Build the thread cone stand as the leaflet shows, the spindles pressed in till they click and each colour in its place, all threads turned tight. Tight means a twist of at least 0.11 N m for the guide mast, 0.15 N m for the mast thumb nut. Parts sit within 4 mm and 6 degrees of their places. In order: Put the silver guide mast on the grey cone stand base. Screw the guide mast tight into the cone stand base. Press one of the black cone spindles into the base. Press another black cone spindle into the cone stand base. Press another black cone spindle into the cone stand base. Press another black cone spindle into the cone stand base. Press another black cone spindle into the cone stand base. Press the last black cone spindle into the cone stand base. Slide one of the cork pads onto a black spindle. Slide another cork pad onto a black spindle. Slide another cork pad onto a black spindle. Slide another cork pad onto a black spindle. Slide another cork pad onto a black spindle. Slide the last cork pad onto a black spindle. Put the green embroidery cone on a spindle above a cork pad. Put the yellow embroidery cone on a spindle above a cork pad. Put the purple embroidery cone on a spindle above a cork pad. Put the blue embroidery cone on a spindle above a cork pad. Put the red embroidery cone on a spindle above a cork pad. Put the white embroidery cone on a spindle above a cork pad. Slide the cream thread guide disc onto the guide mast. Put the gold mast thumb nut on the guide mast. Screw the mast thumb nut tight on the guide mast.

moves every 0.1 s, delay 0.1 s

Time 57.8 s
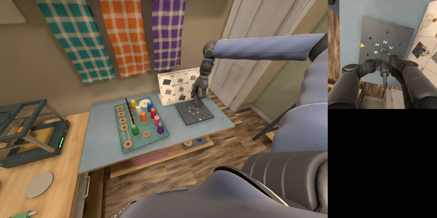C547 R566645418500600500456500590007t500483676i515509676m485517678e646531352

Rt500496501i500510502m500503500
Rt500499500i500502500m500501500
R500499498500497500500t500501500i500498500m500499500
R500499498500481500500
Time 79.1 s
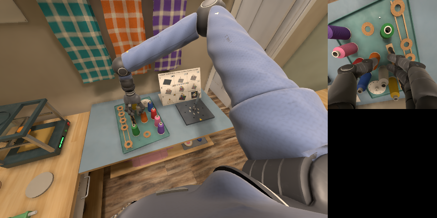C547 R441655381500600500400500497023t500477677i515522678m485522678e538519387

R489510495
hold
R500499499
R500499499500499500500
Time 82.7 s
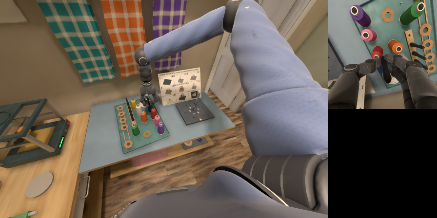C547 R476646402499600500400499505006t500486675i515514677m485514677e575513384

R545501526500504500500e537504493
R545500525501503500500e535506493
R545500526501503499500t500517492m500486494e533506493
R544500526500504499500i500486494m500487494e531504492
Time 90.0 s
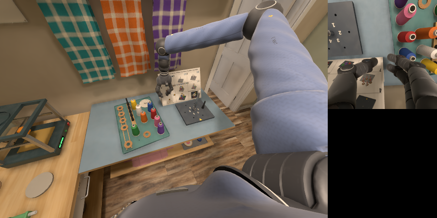C547 R494643421500600500402500480023t500476676i515522678m485522678e588519383

R450507474500491500500e461507511
R450507474500492501500e461505509
R450508474500492501500e458506508
R450508474500491500500e457507507
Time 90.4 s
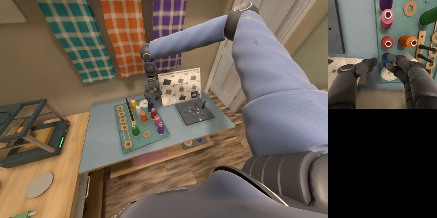C547 R470648409500600500406500466023t500476676i515522678m485522678e570520387

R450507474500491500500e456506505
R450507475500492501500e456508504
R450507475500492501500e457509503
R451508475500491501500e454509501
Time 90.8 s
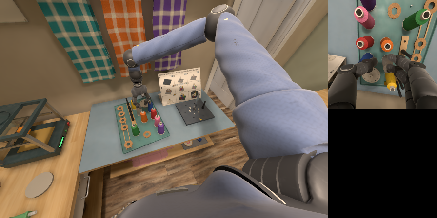C547 R451651400500600500411500455023t500476676i515522678m485522678e550522388

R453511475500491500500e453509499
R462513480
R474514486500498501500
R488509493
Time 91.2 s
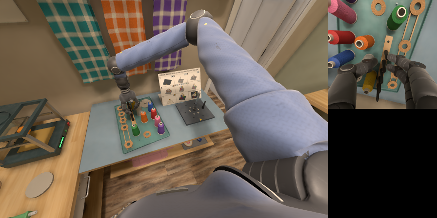C547 R434658391500600499415500447023t500476676i515522678m485522678e534527388

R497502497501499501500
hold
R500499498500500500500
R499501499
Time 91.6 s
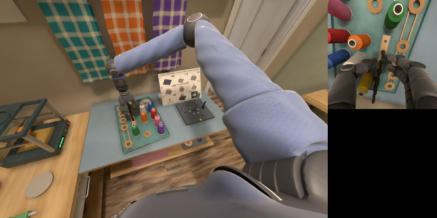C547 R434658391500600500415500447023t500476676i515522678m485522678e533527388

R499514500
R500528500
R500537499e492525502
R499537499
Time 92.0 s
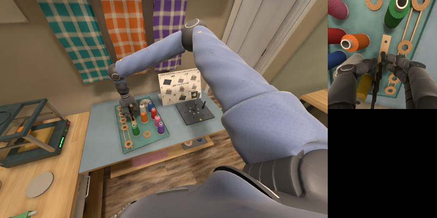C547 R434669392500600499415500447023t500476676i515522678m485522678e531534389

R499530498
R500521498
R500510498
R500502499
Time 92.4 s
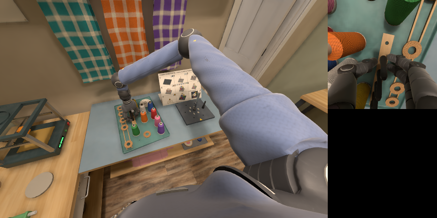C547 R434679391500600500415500447023t500476676i515522678m485522678e529541389

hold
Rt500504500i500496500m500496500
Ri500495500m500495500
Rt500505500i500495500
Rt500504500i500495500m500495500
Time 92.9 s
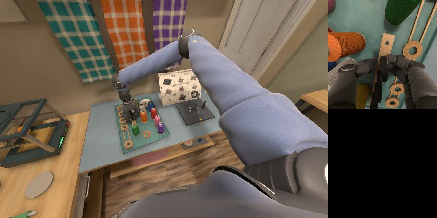C547 R434679391500600500415500447016t500480676i515519678m485519678e530541389

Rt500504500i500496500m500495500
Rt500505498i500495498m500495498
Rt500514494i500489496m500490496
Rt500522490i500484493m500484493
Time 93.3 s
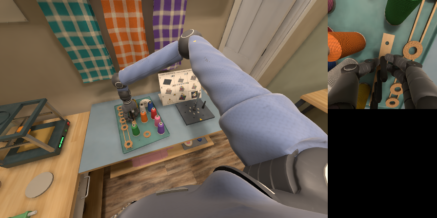C547 R434679391500600500415500447009t500483676i515515678m485515678e530541389

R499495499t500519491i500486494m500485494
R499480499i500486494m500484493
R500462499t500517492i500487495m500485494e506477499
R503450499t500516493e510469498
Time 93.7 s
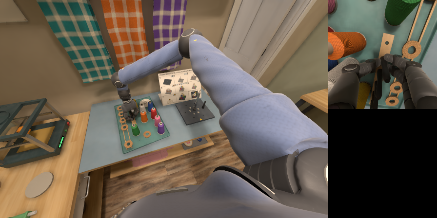C547 R434671391500600500415500447006t500486675i515513677m485515677e531536389

R508447502i500488495e514467497
R520453508t500515493m500486494e524472498
R531460516m500486495e534477499
R541474521t500514494i500489496e540483499
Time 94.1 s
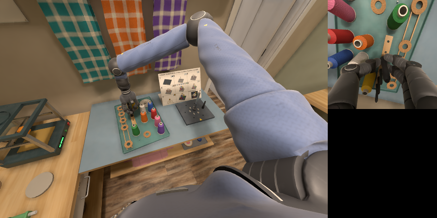C547 R440653395499600500415500447006t500485675i515513677m485515677e543522388

R547487524
R549497524m500487495
R549501524e542501499
R548504524t500513494i500490496m500488495e539502498
